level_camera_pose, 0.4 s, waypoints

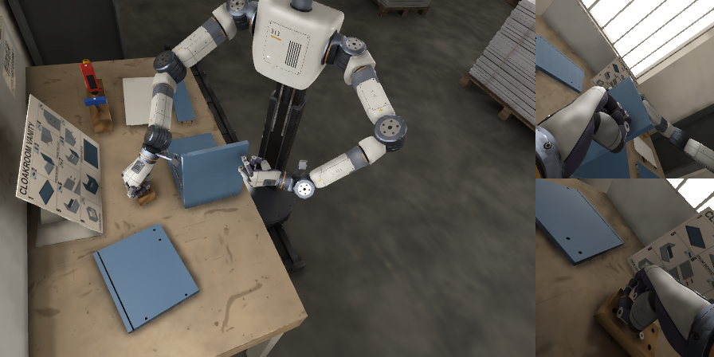R -295 996 693, -6 100 -8, -56 -10 -82, 0, tips 18 37 106, 19 54 108, 7 43 67, -10 40 60, -21 41 54. L 53 800 746, -66 -6 75, 75 -1 66, 0, tips 21 -44 80, 17 -48 124, 6 -44 75, -10 -40 66, -23 -39 60. Base. Camera 1888, 13 76 63, 99 -16 0
R426749423494600492444490418000t500500500i500500500m500500500r500500500l500500500 L513700437434494575575499566000t500500500i500500500m500500500r500500500l500500500 B500500500

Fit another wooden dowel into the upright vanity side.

R426745423t501512493i503485490m500501496r500501497l500501497 Li500499500
